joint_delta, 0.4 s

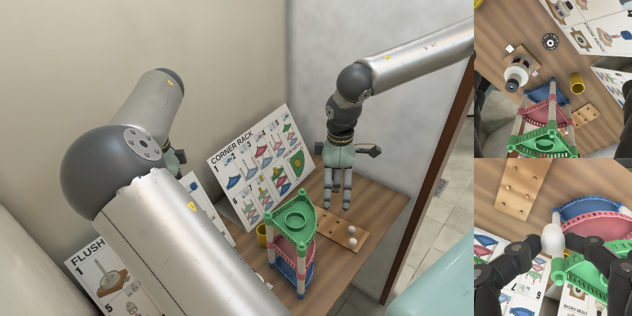R joints 124 36 -118 116 -72 21 30, 477 -180 292, 0 0 -100, -72 69 0, 17, tips 0 -18 144, 23 79 144, 0 16 145, -23 79 144. L joints 130 15 -139 74 -67 47 -71, 632 203 376, -1 0 -100, 85 -52 -1, 126, tips 0 76 145, 23 -74 147, 0 -74 147, -23 -74 147. Torso joints 798. Base. Camera 80 309 916, 68 -36 -64, -55 -83 -12

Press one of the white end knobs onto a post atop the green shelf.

R474354552391500542548486t500526487i500499500m500462478r500499500 L502501500501499500500500 T499 B500500500
